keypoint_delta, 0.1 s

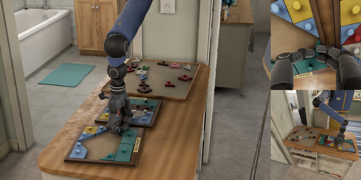R -79 757 1262, -1 100 -1, 48 1 88, 1, tips 0 -14 159, 15 9 160, -15 10 160. Base. Camera 777, -1 42 91, 100 2 0

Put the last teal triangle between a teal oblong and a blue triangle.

R499500500499500495503500503t500497500i500505500m500504500 B500500500
